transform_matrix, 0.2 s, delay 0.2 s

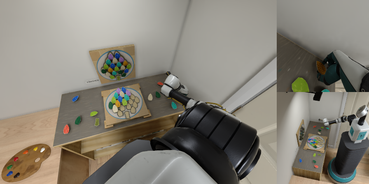R 239 -625 49, -1 -3 -100, -48 -88 3, 18, tips 15 23 124, 15 69 125, 7 44 69, -10 40 61, -21 40 55. Base. Head -40 52. Camera 47 -55 746, 47 -39 -79, -64 -77 0
matrix: 0.880 -0.475 -0.013 0.239 -0.475 -0.879 -0.028 -0.625 0.002 0.031 -1.000 0.049; gripper: 0.018; thumb: 0.015 0.023 0.124; index: 0.015 0.069 0.125; middle: 0.007 0.044 0.069; ring: -0.010 0.040 0.061; little: -0.021 0.040 0.055
base: 0.000 0.000 0.000
head: -0.699 0.907

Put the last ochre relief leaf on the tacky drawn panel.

matrix: 0.937 -0.349 -0.012 0.299 -0.350 -0.936 -0.027 -0.550 -0.002 0.029 -1.000 0.080; gripper: 0.003; thumb: 0.015 0.028 0.123; index: 0.016 0.064 0.124; middle: 0.007 0.044 0.067; ring: -0.010 0.041 0.060
head: -0.698 0.906
